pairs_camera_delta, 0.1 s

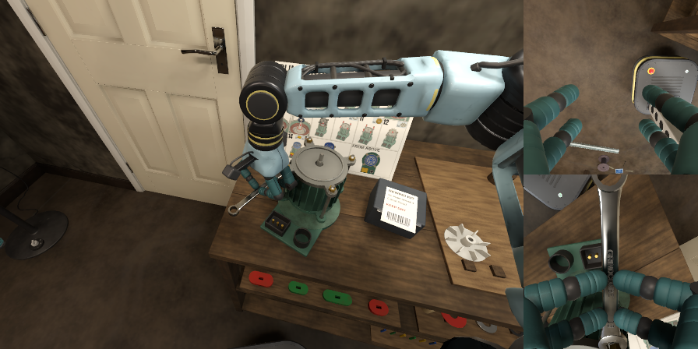R 6 29 492, 0 66 75, -71 -53 46, 3, tips 19 -10 109, 19 10 109, -19 10 109, -19 -11 109. L -427 117 319, 0 66 76, 99 -10 8, 56, tips 19 36 131, 19 -36 131, -19 -37 131, -19 36 131. Base. Head -7 49. Camera 558, 0 -66 -75

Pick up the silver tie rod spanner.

R: position x=-7 y=-6 z=+5 rotation rx=-0.1 ry=+4.6 rz=+5.1 grip=-3 thumb thumb_x=+0 thumb_y=+7 thumb_z=-4 index index_x=-1 index_y=-9 index_z=-6 middle middle_x=+0 middle_y=-11 middle_z=-8 ring ring_x=+0 ring_y=+12 ring_z=-9 | L: position x=+0 y=+0 z=+0 grip=-1 thumb thumb_x=+0 thumb_y=+0 thumb_z=+0 index index_x=+0 index_y=+0 index_z=+0 middle middle_x=+0 middle_y=+0 middle_z=+0 ring ring_x=+0 ring_y=+0 ring_z=+0 | base forward=+0 left=+0 turn_left=+0.0 | head pan=-0.1 tilt=+0.0
